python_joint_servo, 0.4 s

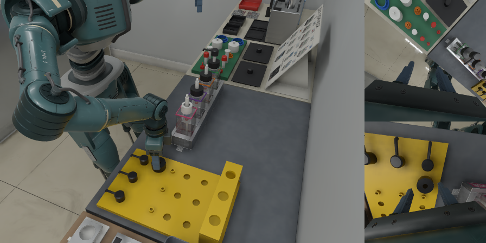R joints 84 48 -122 118 -113 60 58, 340 -203 65, -1 0 -100, -33 94 0, 63. L joints 108 109 -90 135 -83 106 -126, 238 419 316, 1 1 -100, 47 -89 0, 56. Torso joints 470. Base. Camera 629 -689 740, -28 68 -68, 92 39 0
right.servo_j([1.459, 0.838, -2.137, 2.056, -1.978, 1.053, 1.013])
right.gripper.move(0.063)
left.servo_j([1.886, 1.906, -1.577, 2.352, -1.446, 1.846, -2.196])
left.gripper.move(0.056)
torso.move(0.470)
base.move(0.000, 0.000, 0.000)

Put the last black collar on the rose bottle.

right.servo_j([1.398, 0.796, -2.164, 1.982, -2.024, 0.994, 1.024])
left.servo_j([1.886, 1.906, -1.576, 2.351, -1.445, 1.847, -2.196])
